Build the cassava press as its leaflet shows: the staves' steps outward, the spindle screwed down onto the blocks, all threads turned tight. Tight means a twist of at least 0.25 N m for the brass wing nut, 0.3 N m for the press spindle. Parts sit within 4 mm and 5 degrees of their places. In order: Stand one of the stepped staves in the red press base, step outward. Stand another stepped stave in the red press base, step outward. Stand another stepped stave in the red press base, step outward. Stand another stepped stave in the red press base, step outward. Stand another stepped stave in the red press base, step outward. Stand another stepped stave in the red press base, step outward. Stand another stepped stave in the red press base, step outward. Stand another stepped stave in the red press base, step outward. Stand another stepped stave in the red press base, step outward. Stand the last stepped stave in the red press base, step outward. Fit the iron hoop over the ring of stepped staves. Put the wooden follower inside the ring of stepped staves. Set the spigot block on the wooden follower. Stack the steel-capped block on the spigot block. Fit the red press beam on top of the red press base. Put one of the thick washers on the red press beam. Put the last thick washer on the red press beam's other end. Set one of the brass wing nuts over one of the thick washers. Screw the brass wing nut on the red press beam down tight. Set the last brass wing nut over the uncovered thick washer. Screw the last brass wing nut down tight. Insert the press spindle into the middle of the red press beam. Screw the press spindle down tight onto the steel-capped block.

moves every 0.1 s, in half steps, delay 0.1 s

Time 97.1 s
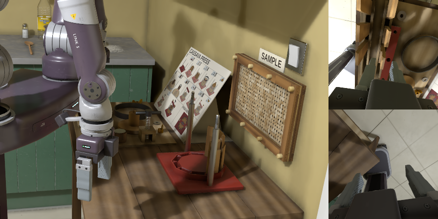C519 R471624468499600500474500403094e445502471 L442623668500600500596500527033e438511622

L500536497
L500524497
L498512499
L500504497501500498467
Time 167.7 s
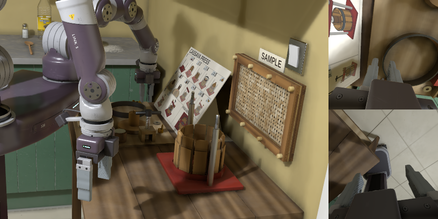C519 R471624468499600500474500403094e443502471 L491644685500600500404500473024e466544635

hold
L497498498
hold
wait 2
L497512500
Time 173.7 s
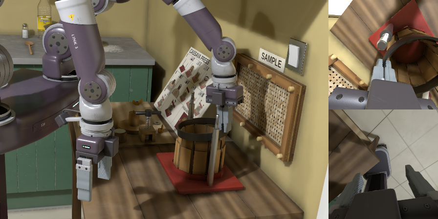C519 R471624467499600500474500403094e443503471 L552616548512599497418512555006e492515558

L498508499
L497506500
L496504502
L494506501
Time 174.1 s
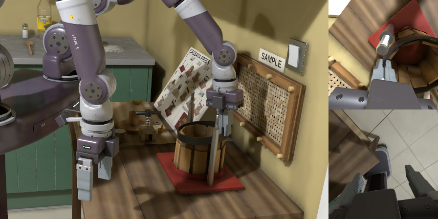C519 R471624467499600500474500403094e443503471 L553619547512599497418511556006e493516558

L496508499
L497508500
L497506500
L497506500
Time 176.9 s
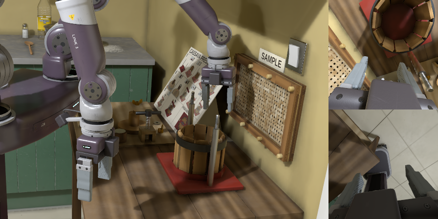C519 R471624467499600500474500403094e443503471 L549610578509600499407509535066e489510572

L461510611502482504500
L446514604500480503500
L428516594500480503500
L414518583502480504500
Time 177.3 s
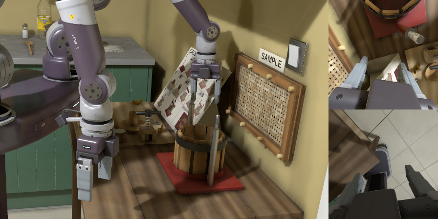C519 R471624468499600500474500403094e443503471 L540612603507600500402507521066e486510584

L404518570502476504500
L397516560500474503500
L393516554499468504500
L391518550501460506500
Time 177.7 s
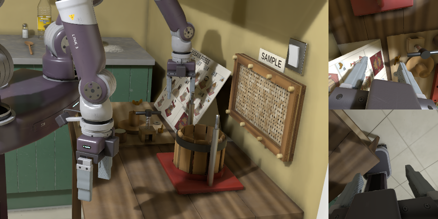C519 R471624468499600500474500403094e443503471 L519617618505600500400505502066e478507593

L388518548501452506500
L389518546499446504500
L393520542499444504500
L402522536499448504500
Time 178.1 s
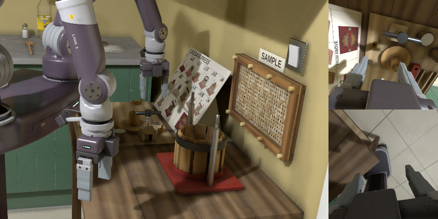C519 R471624468499600500474500403094e443503471 L496621629502600500406502465066e468506600

L427528527500460503500
L455540513500476503500
L480544507502488501500
L493538502502496501500
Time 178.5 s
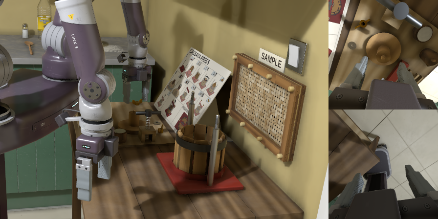C519 R471624468499600500474500403094e443503471 L482629635501600500419500442066e462508607

L498524499
hold
hold
hold
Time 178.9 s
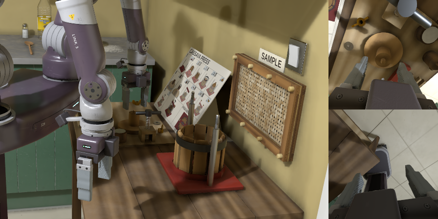C519 R471624468499600500474500403094e443503471 L482633635500600500419500441066e464512610

L498512499
L498526499
L498538499
L498544499
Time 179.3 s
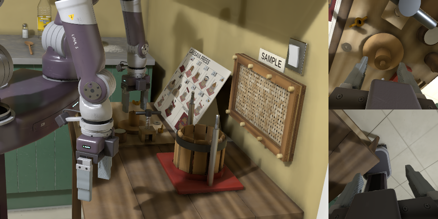C519 R471624468499600500474500403094e443503471 L482637635500600500419500441066e465515612

L498538499
L498528499
L498514499
L498502499500500500460
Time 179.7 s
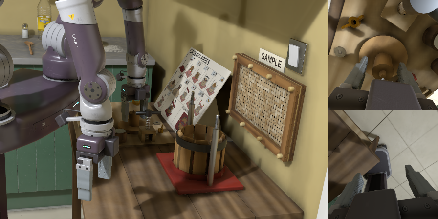C519 R471624468499600500474500403094e443503471 L482646635500600500419500441066e468522615

L498498499500500500460
L498498499500500500460
L498498499500500500461
L498496499
L498482499
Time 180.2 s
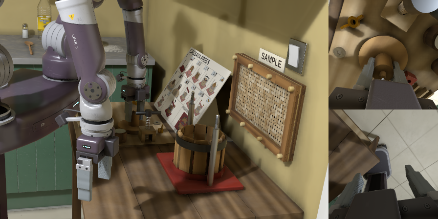C519 R471624468499600500474500403094e443503471 L482646635500600500419500441039e468522616

L501464498
L511444496500506500500
L525428497500512500500
L552420497500522500500
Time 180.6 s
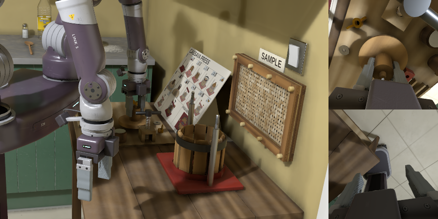C519 R471624468499600500474500403094e443503471 L483639635500600500418500443039e467517613

L576418495500532500500
L580426491500534500500
L575438484498530499500
L573450477498526499500
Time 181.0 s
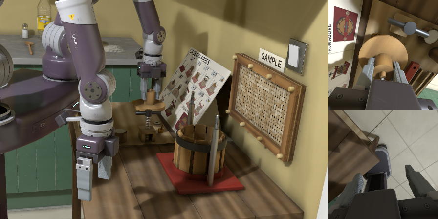C519 R471624468499600500474500403094e443503471 L498622634499600501408500461039e469508604

L574456469500526500500
L584458453501528498500
L593460438500530497500
L590462428498530499500
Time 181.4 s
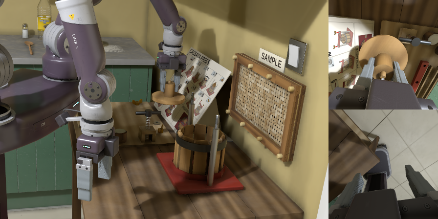C519 R471624468499600500474500403094e443503471 L515612627499600501402500481039e474506597

L580466428498526499500
L567476435498522499500
L554486443498518499500
L547492445500518497500
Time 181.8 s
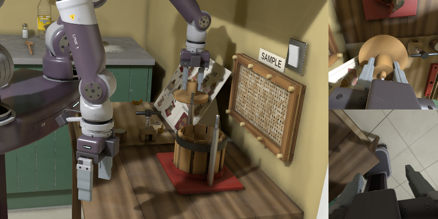C519 R471624467499600500474500403094e443503471 L533606611499600501400499501039e481507589

L546498442498518499500
L548502434498518499500
L546506427500518497500
L536508427501516498500
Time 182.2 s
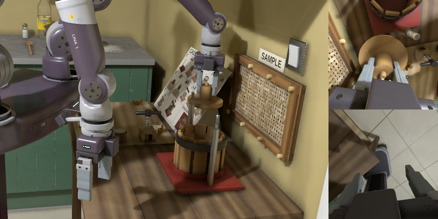C519 R471624468499600500474500403094e443503471 L543605598500600500401500515039e487509583

L522506429500514500500
L506506429498512499500
L493506430498512499500
L479506429498514499500
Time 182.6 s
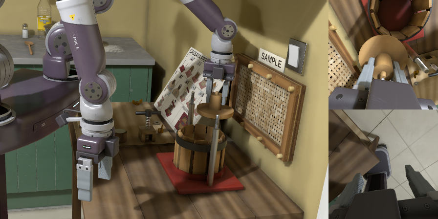C519 R471624467499600500474500403094e443503471 L549608582500600501403500525039e491512575

L467508427500514500500
L459508426500514500500
L455510428499514502500
L462506444499510502500
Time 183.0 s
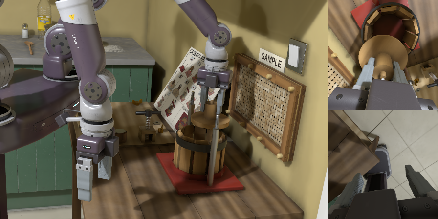C519 R471624467499600500474500403094e443503471 L543610566501600501407500536039e488509567

L474502465499506502500
L487500485
L495500496498502499500
hold
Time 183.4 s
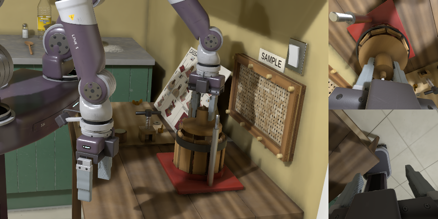C519 R471624467499600500474500403094e443503471 L537611558500600500409500541039e485507563

L497496500500500500500
hold
L497498500
L497506500502500501500
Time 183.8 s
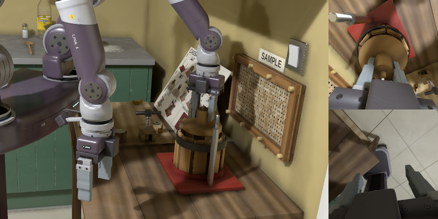C519 R471624467499600500474500403094e443503471 L537611558500600500409500541039e485507563

L499514502
L500520500
L500524500
L497532500
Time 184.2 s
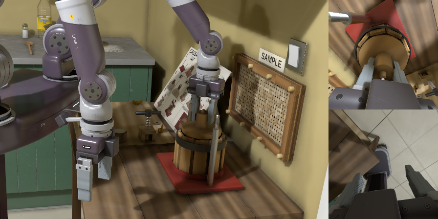C519 R471624467499600500474500403094e443503471 L537615558499600501409499541039e487509562

L497544500
L500556500
L497564500
L497560500
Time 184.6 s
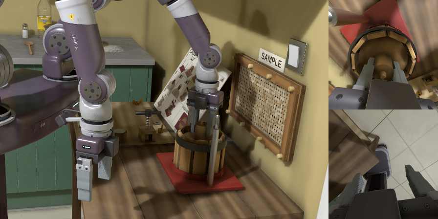C519 R471624467499600500474500403094e443503471 L537625558499600501409499541039e491515562

L497550500
L497536500
L498522499
L498512499
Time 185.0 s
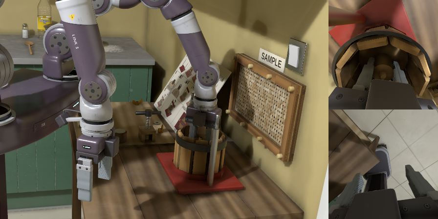C519 R471624467499600500474500403094e443503471 L537637558499600501409499541039e496523562

L497506500
hold
hold
hold
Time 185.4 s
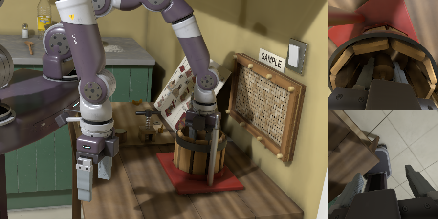C519 R471624467499600500474500403094e443503471 L537639558500600501409499541039e497524561

hold
L498500499500500500517
hold
L497498500
hold
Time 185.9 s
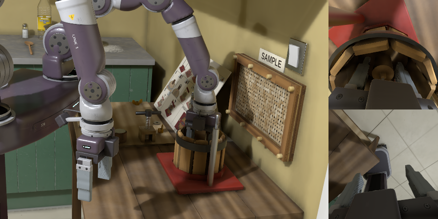C519 R471624467499600500474500403094e443503471 L537640558500600501409499541056e497525561

L497490500
L498476499
L498458499
L497442500
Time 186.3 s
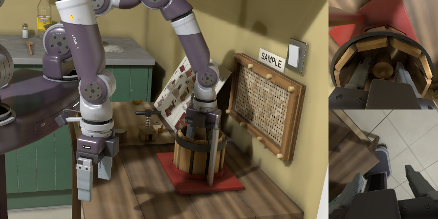C519 R471624467499600500474500403094e443503471 L537636558500600501409499541056e496523562

L494434505499502502516
L487434513499508502500
L474444531502518501500
L456458552502532501500
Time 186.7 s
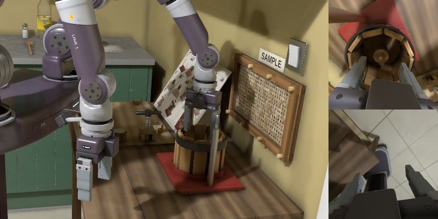C519 R471624467499600500474500403094e443503471 L535622560500600500411500545072e490513563

L439476569500542500500
L423494582500544500500
L414508583502532501500
L412518576502510501500
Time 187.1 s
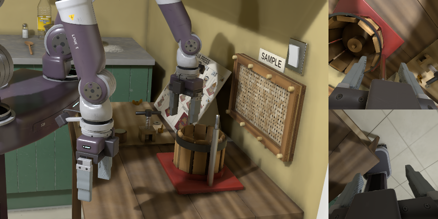C519 R471624467499600500474500403094e443503471 L521619576501600500428500569072e481505571

L409524566500488503500
L399528559500470503500
L390532552502458501500
L386532547503452500500
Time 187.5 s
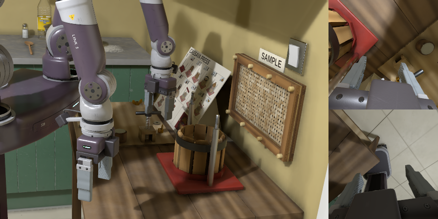C519 R471624467499600500474500403094e443503471 L501624591500600500419500559072e474503580

L386532541502448501500
L385532538500442500500
Re502500501 L388532538500436500500e454518550
Re500500500 L392528539502432501500e461520568
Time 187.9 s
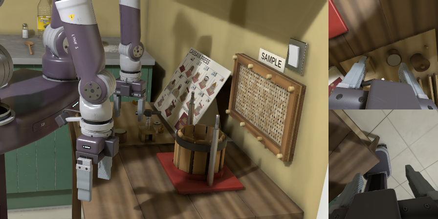C519 R471624468499600500474500403094e443503471 L477632600501600499402501521072e466505591

L396526537502432501500e467518580
L407528532500432500500e461522584
L431524525500442500500e458524556
L453514519502458501500e465514529
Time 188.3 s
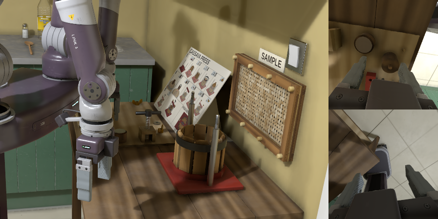C519 R471624468499600500474500403094e443503471 L456638609501600499404501470072e456510606

L471506508503476502500e482508514
hold
L498500499500498503500
hold
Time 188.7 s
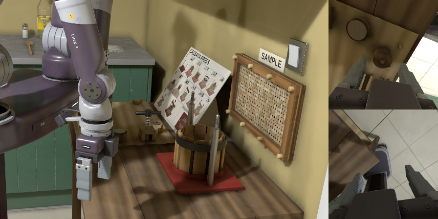C519 R471624468499600500474500403094e443503471 L451639611501600500410501457072e451512611

hold
L499510502
L500524503
L502536501500498500500
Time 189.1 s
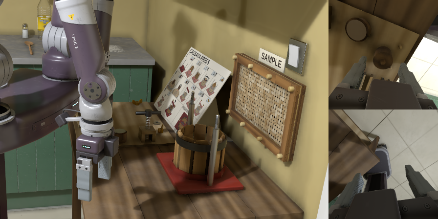C519 R471624468499600500474500403094e443503471 L451641611500600500410500456072e451513612

L500544497
L498538499
L498526499
L498514499
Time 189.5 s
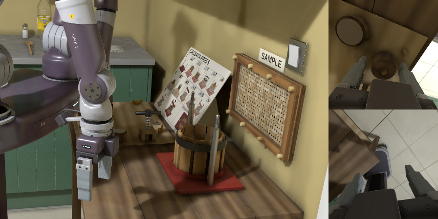C519 R471624468499600500474500403094e443503471 L451650611500600500410500456072e454522617

L500504500503500500460
L500498497500500500460
L500498497500500500460
L498498499500500500490
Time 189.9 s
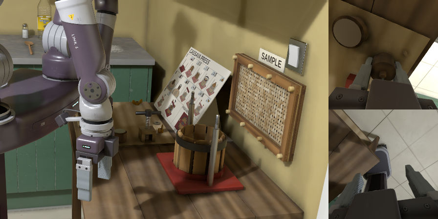C519 R471624468499600500474500403094e443503471 L451651611500600500410500456047e454524618

L498496499500500500490
L498484499500500500490
L501470498
L508456496500504500500
L518450489500508500500
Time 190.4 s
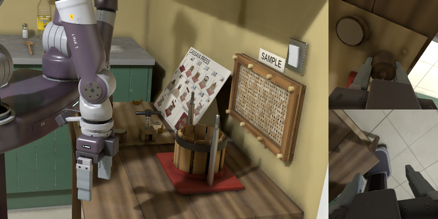C519 R471624468499600500474500403094e443503471 L451648611500600500410500456047e454521616

L544456478500520500500
L571466469500532500500
L588470461498540499500
L596470457498546499500
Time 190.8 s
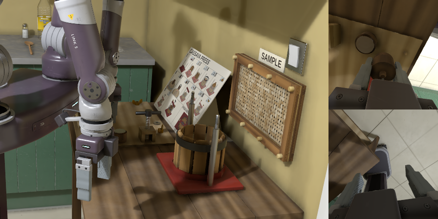C519 R471624468499600500474500403094e443503471 L461639607499600501405499469047e461511605

L597468458498550499500
L595468462498550499500
L580468468500542500500
L563474470501532498500
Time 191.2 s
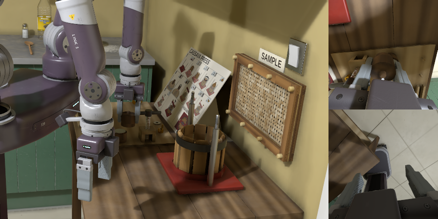C519 R471624468499600500474500403094e443503471 L482632598500600500400500505047e472506592

L552482472498526499500
L552482474498528499500
L571472466498536499500
L590462455498546499500
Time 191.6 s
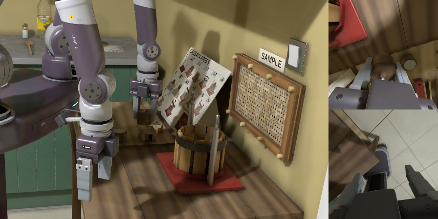C519 R471624467499600500474500403094e443503471 L495628592500600501404500528047e475503584

L594458449498550499500
L589460450498550499500
L581466443498548499500
L573474435498546499500
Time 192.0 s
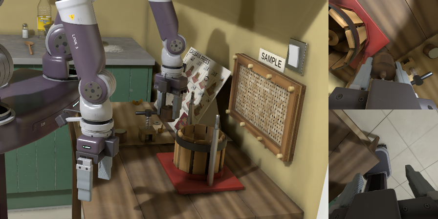C519 R471624467499600500474500403094e443503471 L514619581500600501420499560047e479502575

L566488430498538499500
L562502429498528499500
L553520437498516499500
L542534452
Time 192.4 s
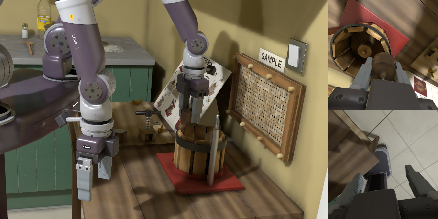C519 R471624467499600500474500403094e443503471 L529617566499600501440499580047e485505567

L528534466
L519526479
L507512490500498497500
L500502497
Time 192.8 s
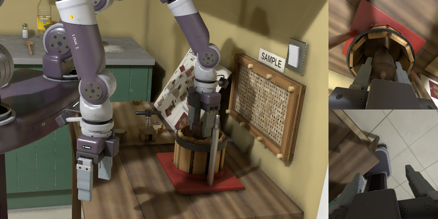C519 R471624467499600500474500403094e443503471 L536624558499600500442500581047e492513562

hold
hold
L500500500
L502502501
